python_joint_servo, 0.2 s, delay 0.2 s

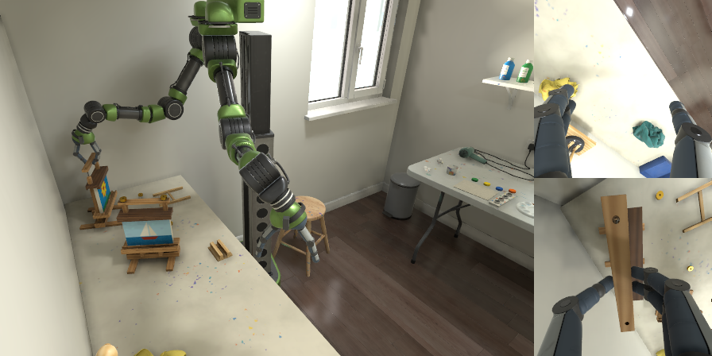R joints -24 31 73 -19 -69 -151, 666 12 311, 0 0 -100, -100 6 0, 19, tips 0 -19 145, 12 17 146, -12 17 146. L joints 88 50 51 -36 -80 -116, 40 919 381, 0 4 -100, -88 48 2, 126, tips 0 75 145, 12 -74 147, -12 -74 147. Torso joints 811. Base. Camera 284 1533 955, -26 -84 -47, -96 28 1
right.servo_j([-0.427, 0.536, 1.278, -0.326, -1.196, -2.632])
right.gripper.move(0.019)
right.move_thumb(0.000, -0.019, 0.145)
right.move_index(0.012, 0.017, 0.146)
right.move_middle(-0.012, 0.017, 0.146)
left.servo_j([1.539, 0.865, 0.894, -0.623, -1.397, -2.029])
left.gripper.move(0.126)
left.move_thumb(0.000, 0.075, 0.145)
left.move_index(0.012, -0.074, 0.147)
left.move_middle(-0.012, -0.074, 0.147)
torso.move(0.811)
base.move(0.000, 0.000, 0.000)

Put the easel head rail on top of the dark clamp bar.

right.servo_j([-0.427, 0.536, 1.270, -0.323, -1.192, -2.630])
right.gripper.move(0.004)
right.move_thumb(0.000, -0.006, 0.140)
right.move_index(0.012, 0.006, 0.143)
right.move_middle(-0.012, 0.006, 0.142)
left.servo_j([1.539, 0.865, 0.893, -0.624, -1.397, -2.028])
